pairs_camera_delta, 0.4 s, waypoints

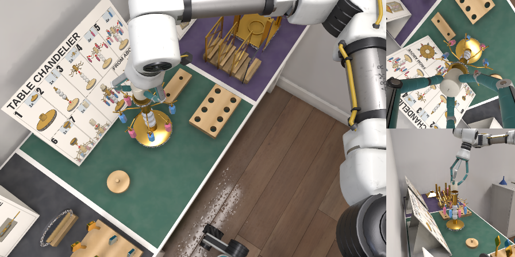R -130 -102 850, -23 11 97, -24 96 -16, 33, tips 0 -22 199, 21 12 199, -20 12 199. Base. Camera 1078, -1 -34 -94

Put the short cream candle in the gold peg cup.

position x=+1 y=+2 z=+3 rotation rx=+0.0 ry=+0.1 rz=+0.0 grip=-14 thumb thumb_x=+0 thumb_y=+16 thumb_z=-5 index index_x=-21 index_y=-10 index_z=-7 middle middle_x=+20 middle_y=-14 middle_z=-7 | base forward=+0 left=+0 turn_left=+0.0
